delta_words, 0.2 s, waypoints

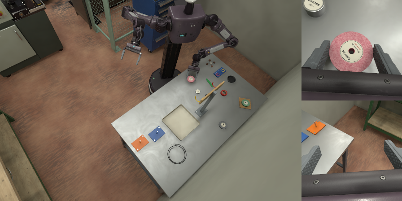R -101 1090 901, -30 50 -81, -95 -15 26, 110. L 483 1488 1034, -18 67 -72, -97 0 24, 74. Base. Camera 2352, 5 89 46, 100 -5 0

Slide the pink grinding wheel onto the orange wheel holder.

R right 0 tipaway 0 L right 19 up 26 near 28 ccw 3 close 14 B500500500
